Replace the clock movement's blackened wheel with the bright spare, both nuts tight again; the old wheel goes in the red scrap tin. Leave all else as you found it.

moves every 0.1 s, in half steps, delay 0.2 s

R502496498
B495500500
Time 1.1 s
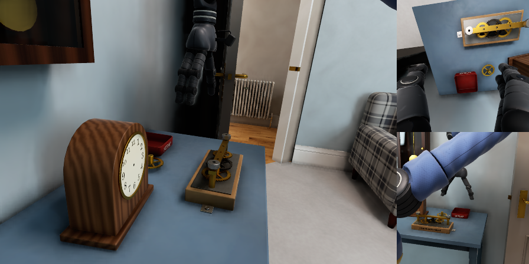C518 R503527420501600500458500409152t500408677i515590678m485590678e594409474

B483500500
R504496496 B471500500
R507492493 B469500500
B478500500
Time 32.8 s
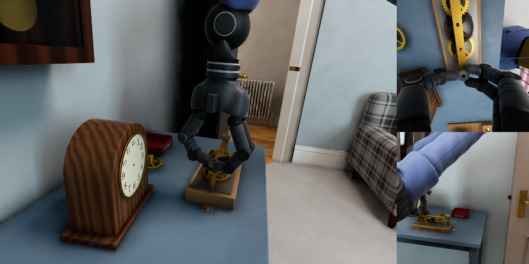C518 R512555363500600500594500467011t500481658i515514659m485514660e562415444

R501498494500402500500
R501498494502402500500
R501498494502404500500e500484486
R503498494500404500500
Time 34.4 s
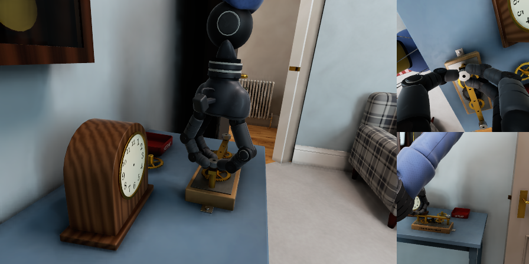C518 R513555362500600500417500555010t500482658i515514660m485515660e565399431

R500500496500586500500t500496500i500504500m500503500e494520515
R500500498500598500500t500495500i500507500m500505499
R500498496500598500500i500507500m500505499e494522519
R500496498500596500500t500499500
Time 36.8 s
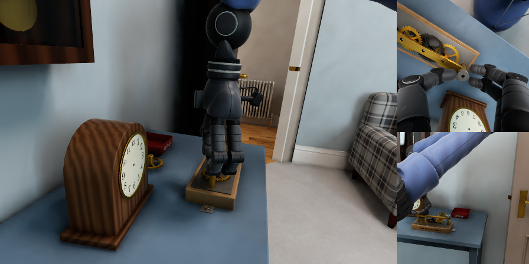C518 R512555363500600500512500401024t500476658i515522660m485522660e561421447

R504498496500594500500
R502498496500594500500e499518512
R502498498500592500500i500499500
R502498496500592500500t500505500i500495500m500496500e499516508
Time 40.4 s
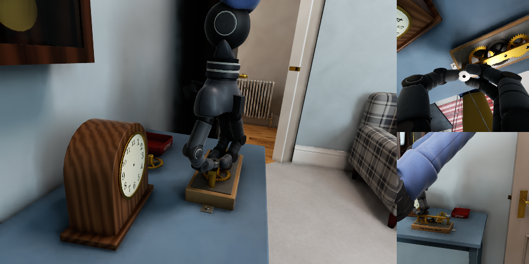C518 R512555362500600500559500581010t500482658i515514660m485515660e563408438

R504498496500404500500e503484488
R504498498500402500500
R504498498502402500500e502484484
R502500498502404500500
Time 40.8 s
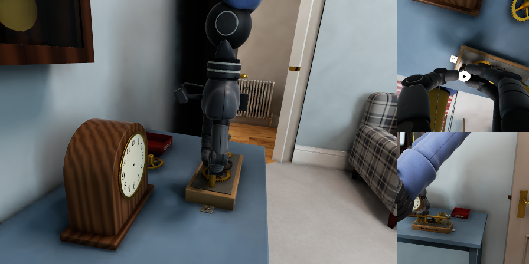C518 R512555362500600500491500600010t500482658i515514660m485516660e564404435

R502498498502404500500e502484486
R502498500500420500500
R502500498500456500500
hold
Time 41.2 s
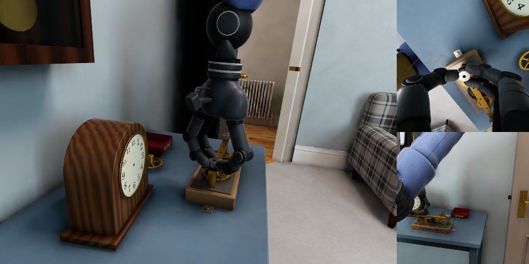C518 R513555362500600500426499567010t500482658i515514660m485516660e564400431

hold
hold
R502496498
R502494498
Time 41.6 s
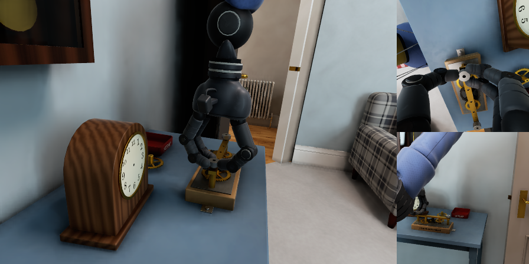C518 R513555362499600500414500552010t500482658i515514660m485516660e565399431

R500490498t500503498i500496499
R500488498
R502488498
R502488498i500497498m500497498
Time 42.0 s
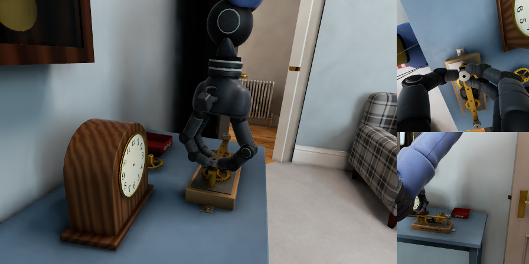C518 R513554362499600500415500552011t500482658i515514660m485516660e565399431

hold
hold
hold
R495484489500522500500e499496494
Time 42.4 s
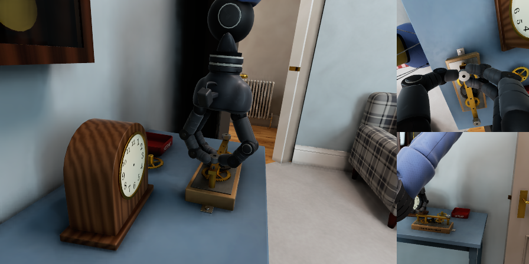C518 R513552362499600500415499552011t500481658i515514660m485516659e566398431

R489472477500548500500e497494490
R485478470500572500500e487506493
R482492468500586500500t500505497i500496498m500496498e477520496
R483498470500590500500t500506497i500495498m500495498e474524497
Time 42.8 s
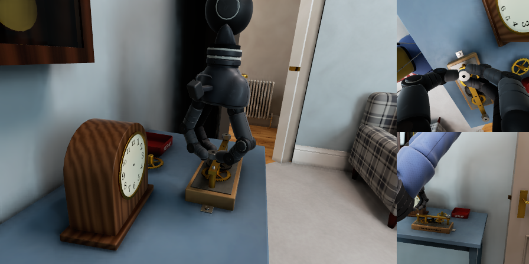C518 R511549359500600500430500571011t500481658i515514660m485516659e566397429

R483496470500590500500e475524497
R482498468498594500500e474526497
R483502470498592502500e474528497
R483508470500592502500e470534497
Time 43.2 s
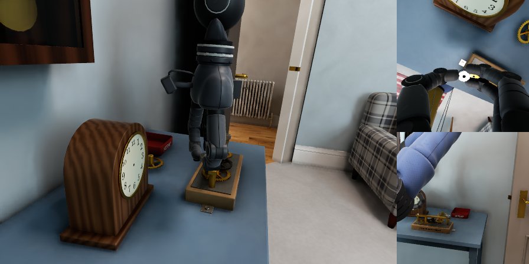C518 R507549353500600500491500600010t500482658i515514660m485515659e561401428

R485516471500592500500e466540498
R487520475500594500500e468542500
R490524481500596502500e468546503
R492530483500596502500e471548507
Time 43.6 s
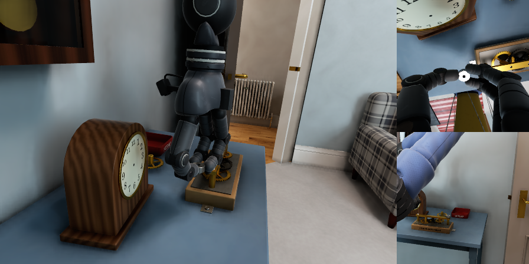C518 R503551347500600500557500582010t500482658i515514660m485515659e555407427

R493530487498596502500e473548507
R495534489498598500500e473552509
R497534492500598500500e475552511
R499538492500596500500e477554511
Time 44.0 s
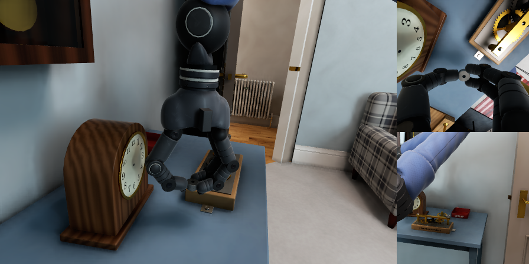C518 R501558344500600500597500523010t500482658i515514660m485515659e548417427

R499540494500592502500e477556511
R500544496500566502500e479552508
R500544496500528500500e482542504
R500538498500508500500e486532502
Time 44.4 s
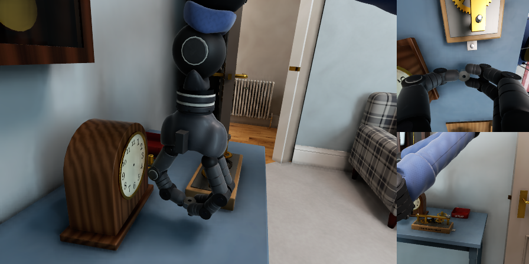C518 R501567343500600500589500455010t500482658i515514660m485515659e543428429

R502524498t500504498i500496498m500496498
R502512498t500503499i500497499m500497499
hold
hold
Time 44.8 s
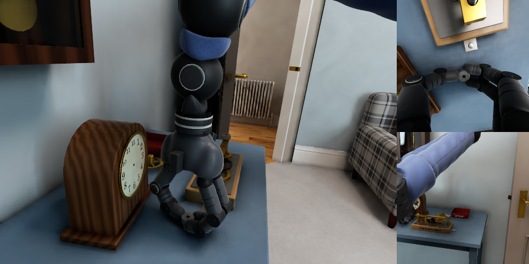C518 R501575343500600500586500448011t500482658i515514660m485515659e540434429

Rt500505498i500496498
Rt500504499i500497499
Rt500502499i500499499m500499499
Rt500499500i500500501m500501500
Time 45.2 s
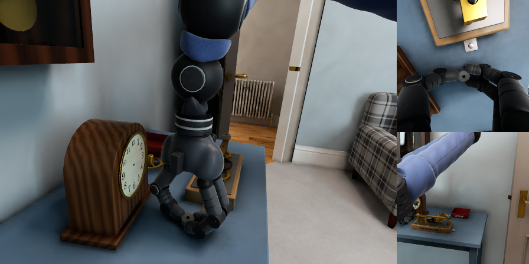C518 R501575343500600500586500449011t500481658i515514660m485515660e540435429

Rt500498500i500502500m500502500
Rt500497500i500503500m500503500
Rt500496500i500504500m500504500
Rt500493500i500510500m500508500
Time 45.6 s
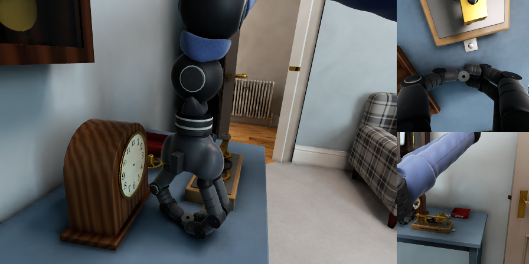C518 R501575343500600500586500449014t500480658i515515660m485517660e540435429

Rt500496500i500511500m500506500
Ri500511500
Ri500507500
hold
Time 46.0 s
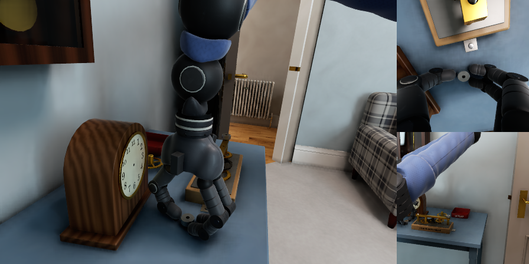C518 R501575343500600500586500449028t500474658i515524660m485524660e540435429

R502484498t500497500i500505500m500504500
R502462498
R502436502500516500500i500500501
R505418510500542500500i500497500e532460519
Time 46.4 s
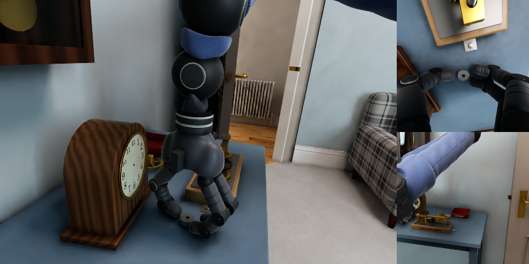C518 R501573343500600500586500449033t500473658i515530660m485526660e540434429

R511418523500566500500e542462532
R516428538500582500500e547474545
R520442554500590498500e551490557
R523458564500592498500i500499500e553500565
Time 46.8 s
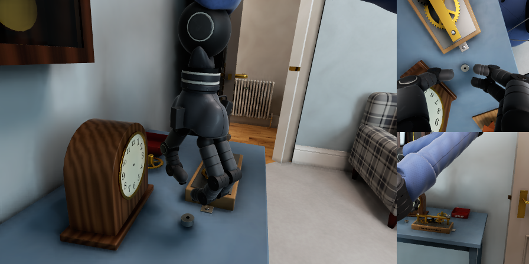C518 R502557347499600500562501421035t500471658i515529660m485528660e547426434

R528476571500594498500e554510567
R530488575500592500500e556514566
R531494577500594500500e558520568
R530496575500594498500e557522564
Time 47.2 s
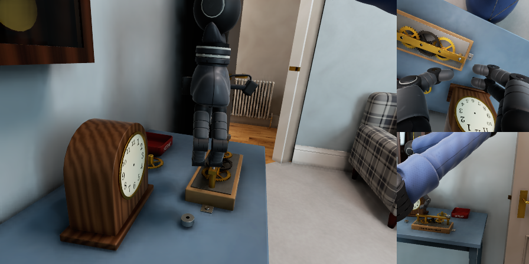C518 R508549362500600500496500400035t500471658i515528660m485528660e559425447

R528498575500592498500e559522560
R529498577502594500500e561522558
R531498577502594500500e562524556
R528498573500592500500e566522553
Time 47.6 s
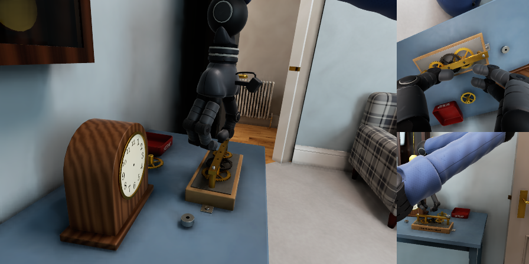C518 R514549380500600499431499427035t500471658i515528660m485528660e573428462

R529498577500590500500e571496541
R531496577502584500500e572484534
R527496565502564500500e564498533
R522498550500536500500e549512527
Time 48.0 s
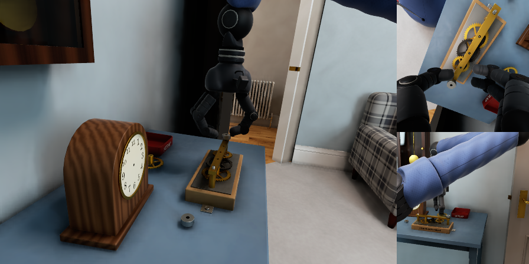C518 R520549397500600500401500487035t500471658i515528660m485528660e588431473

R511498531500514500500
hold
R502498498
hold
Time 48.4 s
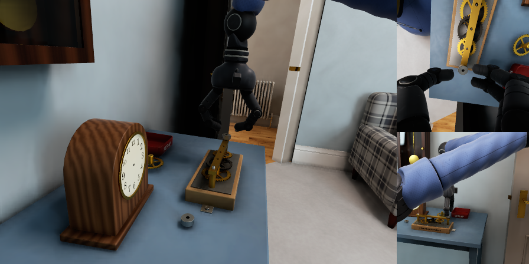C518 R524549407499600499401500512035t500471658i515528660m485528660e599431479

hold
R502508498502506500500t500501500i500499500m500499500
R502524498502516500500t500504499i500497499m500497499
R502530498500514500500t500505500i500495500m500495500
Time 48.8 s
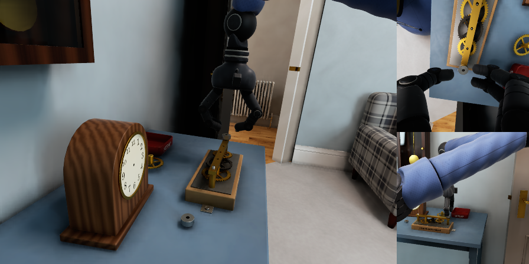C518 R524549407500600500401500512035t500471658i515528660m485528660e599431479

R500526498500508500500
R502514498500502500500i500496501m500496501
Rt500502500i500496500m500496500
Rt500502500i500496500m500496500
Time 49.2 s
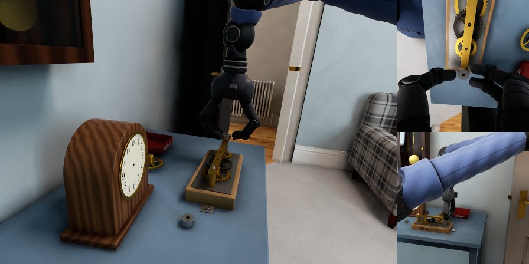C518 R524555407500600500402500521026t500475658i515523660m485524660e597434479

Rt500503500i500495500m500495500
R500498498t500503500i500495500m500495500
Rt500504500i500495500m500495500
Rt500504500i500495500m500495500
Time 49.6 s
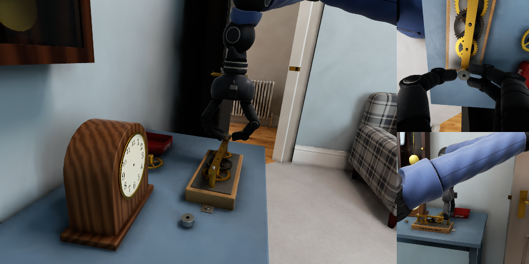C518 R524555407500600500402500520019t500478659i515519660m485519660e597435479

Rt500500499i500499500m500499500
Rt500504497i500496498m500496498
Rt500509494i500492495m500492495
Rt500512493i500490494m500490494
Rt500511494m500491495
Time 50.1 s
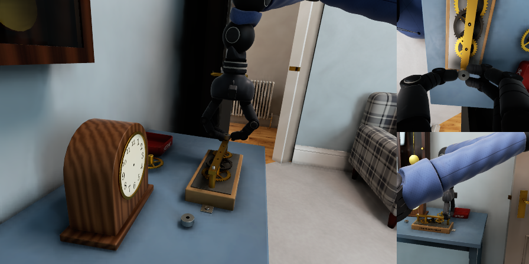C518 R524555407500600500402500520014t500480658i515516660m485516660e597435479

Rt500512495i500490496m500490496
hold
hold
Rt500512494i500490495m500490495
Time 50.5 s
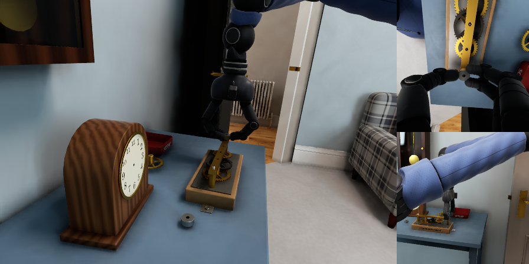C518 R524556407500600500402500520011t500481657i515514659m485515659e597435479

R500496496500492500500
R500496498500456500500e504494500
R502498498500420500500
R502496498502406500500e502492498
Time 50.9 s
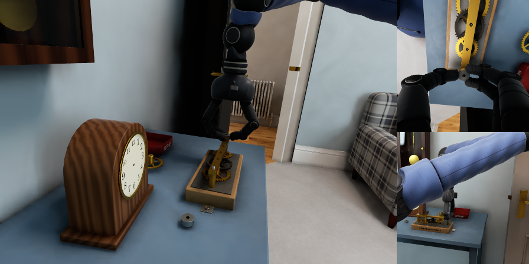C518 R524556407500600500401500514010t500481658i515514659m485515660e597435479

R500496498502404500500
R500498498502402498500e500492498
R500496498500404498500
R500496498500404500500e504490496
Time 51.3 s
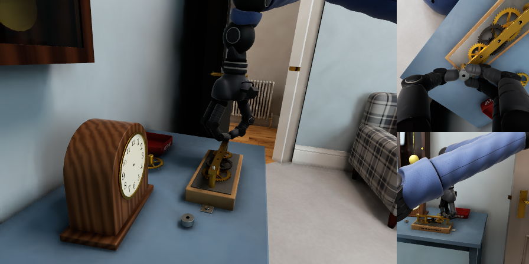C518 R524556407500600500416500446010t500482658i515513659m485514659e597433478

R500498498500404500500
R500496496502404500500
R500498496502404500500e500492496
R500498496502402500500
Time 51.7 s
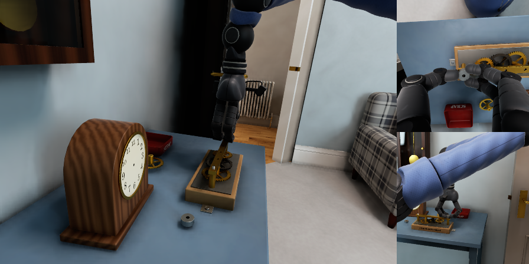C518 R524555408500600500472500404010t500482658i515513659m485514659e597430477

R500496496500404500500e499490494
R500498496500404500500
R500498496502404500500e498492496
R500496496502402500500
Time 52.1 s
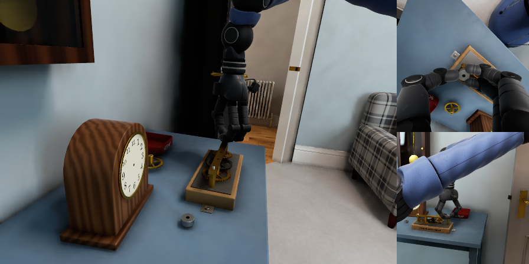C518 R524555408500600500544500410010t500482658i515513659m485514659e597428476

R499498494500406500500e499490494
R499498494500404500500
R502496496502404500500
R502498496502406500500e499490494
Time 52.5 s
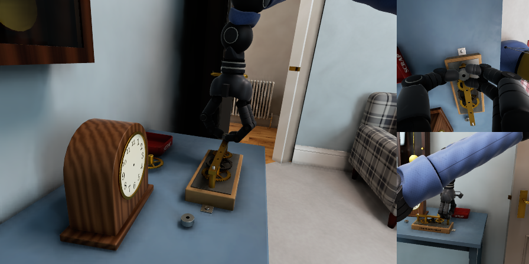C518 R523555407500600500593500463010t500482658i515514659m485514659e596425474

R501498494500406500500
R501496494500404500500e502490496
R502498496500404500500
R502498496502404500500e499490494
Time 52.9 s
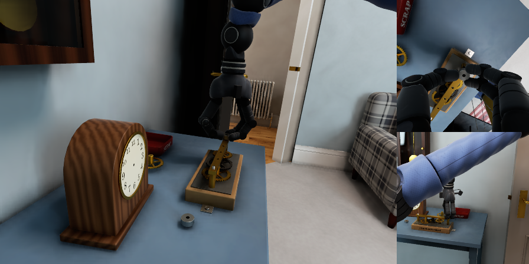C518 R523555407500600500594500534009t500482658i515514659m485514659e596422473

R502496496500404500500
R502498496500402500500e501488494
R502498496500404500500
R502498496502406500500
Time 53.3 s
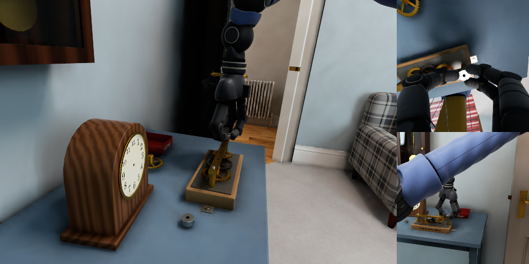C518 R524555407500600500547500588009t500482658i515514659m485514659e596420471

R502498498500404500500e504490496
R502498498500404500500
R502498498500404500500
R502498498500418500500t500507496i500494497m500494497
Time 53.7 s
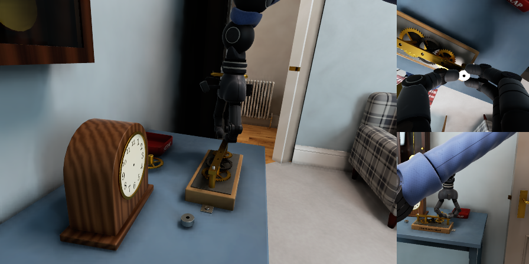C518 R524555407500600500477500597009t500482658i515514659m485514659e596416469

R502498496500454500500t500501500i500499500m500499500
R500498496500500500500t500499500i500501500m500501500e500528516
R500498496500552500500t500497500i500502500m500502500e498542522
R500500496500586500500t500496499i500503499m500503499
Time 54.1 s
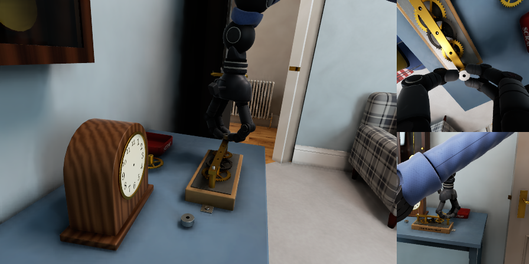C518 R524555407500600500436500577011t500481658i515515660m485515660e596415469

R500498496500598500500t500495500i500506500m500505500
R500498498500600500500i500507500m500505500e499518508
R500498498500598500500t500499501i500506501m500505501
R500496498500596500500i500502501m500502501
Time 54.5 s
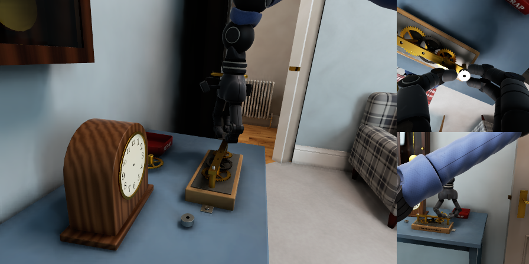C518 R524555406500600500493500600020t500477658i515519659m485520659e596421472

R500498498500596500500e501516508
R500498498500596500500i500499500
R500498498500598500500m500499500e501514508
R500498500500596500500
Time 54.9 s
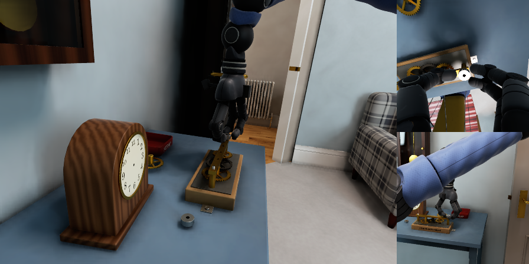C518 R524556407500600500561500579024t500476659i515523660m485523660e596424474

R500496500500596502500
R500498500500596502500e503514508
R502498500500598500500
R500496498500596500500
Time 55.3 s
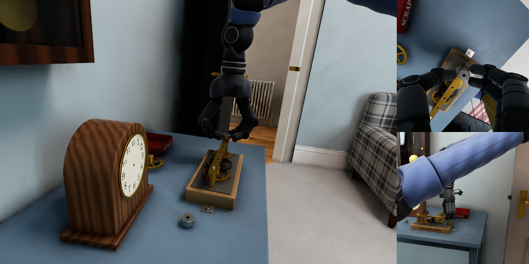C518 R523555407500600500599500517023t500476659i515522660m485522660e596427476

R502498498500596500500e501516506
R502498498500592500500
R502496498500590500500e502508504
R502498500500590500500e502496500
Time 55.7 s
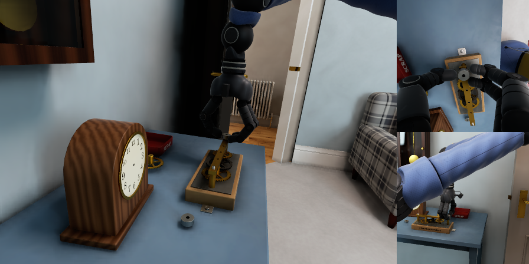C518 R523556407500600500585500447023t500476659i515522660m485522660e596429477

R502498500500594500500
R504498498500594500500e505508506
R504498498500594500500
R502496498500594500500e503514508
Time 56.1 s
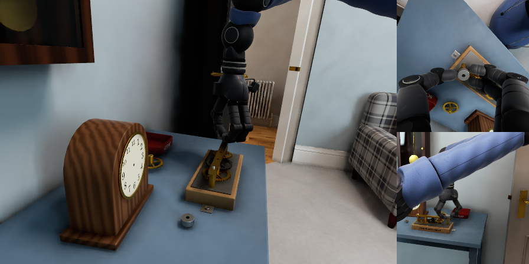C518 R524555407500600500531500405023t500476659i515522660m485522660e597430477

R502496498500592500500
R502498496500592500500e503514510
R504498496500592502500
R502496496500592502500e505512508
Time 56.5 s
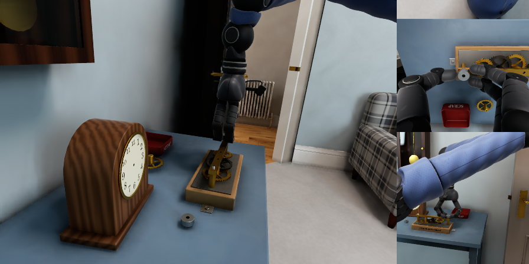C518 R524555407500600500461500408023t500476659i515522660m485522660e597432478

R502498498500594500500
R502498498500592500500e501514506
R502498496500592500500t500505500i500495500m500495500
R501496494500592500500e501512506
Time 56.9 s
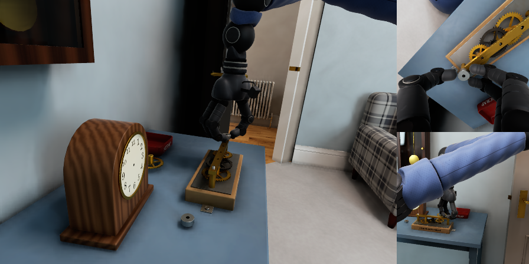C518 R524555407500600500410500455023t500476659i515522660m485522660e597434479

R502498496500588502500i500495500m500495500
R502498496500560502500t500498500i500495500m500495500e505508506
R500498498500524500500i500495500m500495500
R500498498500504500500t500498500i500495500m500500499
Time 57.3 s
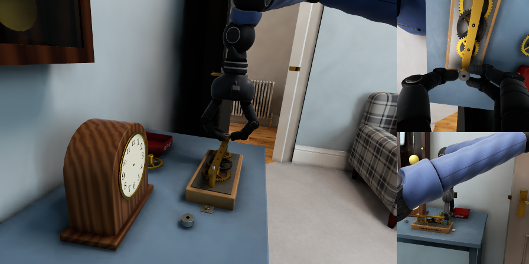C518 R525555407500600500402500520015t500480659i515517660m485518660e596436480

Rt500504498i500498498m500497498
R504498498500496500500t500509496i500495497m500494496
R502496498500468500500t500511495i500494496m500491496
R502496498500432500500t500507497i500495497m500493497e504496500
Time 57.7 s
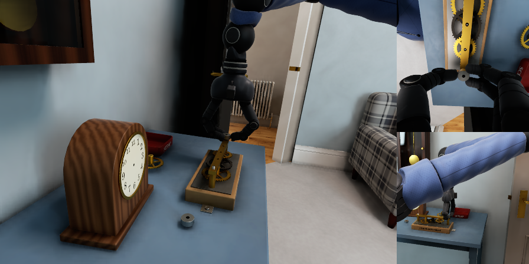C518 R524556407500600500403500524013t500480658i515514660m485516660e596436480

R502496498500412500500t500505498i500495498m500494498
R500496498502408500500t500505498e502492498
R500496498502408500500
R500496498500408500500e504494500
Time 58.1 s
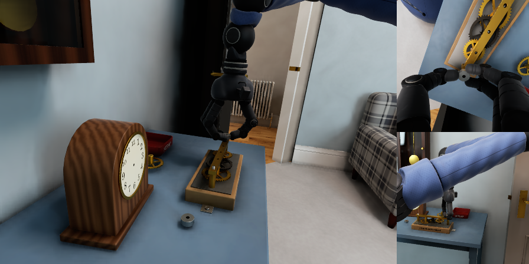C518 R524556407500600500404500473010t500482658i515514659m485515660e597435479

R500496498500408498500
R500496498500408500500i500496498e504492498
R500498498500408500500
R500496498502406500500
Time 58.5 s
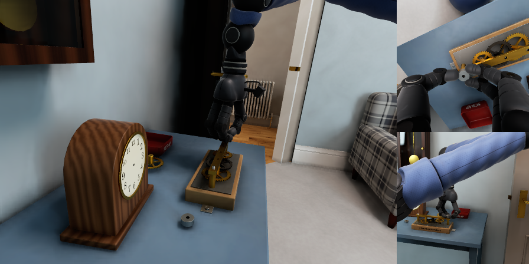C518 R524556407500600500444500417010t500481658i515513660m485514660e597433478

R498498498502404500500e498492496
R498498496500402500500
R500496496500404500500e502490496
R500498496502404500500
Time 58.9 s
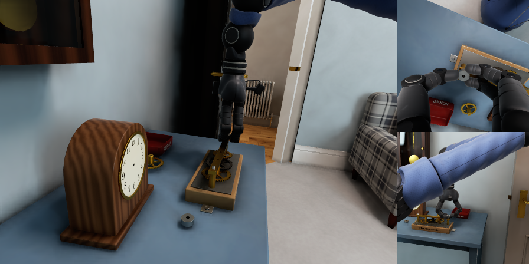C518 R524555408500600500512500401010t500481658i515513660m485514660e597431477

R498498496502402500500e497490494
R499496494500402500500
R499496494500404500500e499492494
R499498494502404500500
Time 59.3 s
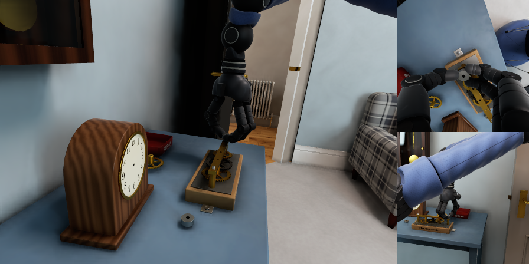C518 R524555407500600500575500434010t500481658i515513660m485514660e596428476

R499498494502402500500e497490494
R499498494500404500500
R501496494500404500500e499492494
R501496494502404500500
